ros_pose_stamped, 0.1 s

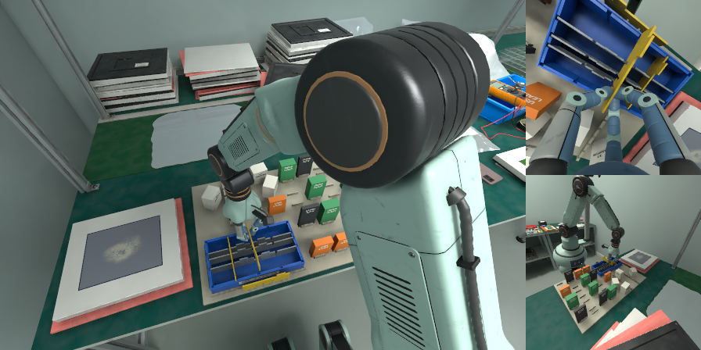R 359 148 844, -19 -5 -98, -4 100 -4, 0, tips 0 -10 147, 6 4 146, -6 4 146. Base. Camera 52 190 1437, 63 -17 -75, -26 -96 0
pose: {position: {x: 0.3590, y: 0.1481, z: 0.8443}, orientation: {x: 0.019, y: -0.995, z: 0.024, w: 0.096}}
gripper: {position: 0.0001}
thumb: {thumb_x: 0.0000, thumb_y: -0.0096, thumb_z: 0.1466}
index: {index_x: 0.0058, index_y: 0.0044, index_z: 0.1458}
middle: {middle_x: -0.0058, middle_y: 0.0045, middle_z: 0.1460}
base: {forward: 0.0000, left: 0.0000, turn_left: 0.000}

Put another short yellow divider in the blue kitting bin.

pose: {position: {x: 0.3580, y: 0.1485, z: 0.8403}, orientation: {x: 0.011, y: -0.995, z: 0.018, w: 0.095}}
gripper: {position: 0.0000}
thumb: {thumb_x: 0.0000, thumb_y: 0.0020, thumb_z: 0.1401}
index: {index_x: -0.0063, index_y: -0.0036, index_z: 0.1369}
middle: {middle_x: 0.0063, middle_y: -0.0037, middle_z: 0.1381}
base: {forward: -0.0002, left: 0.0000, turn_left: 0.000}
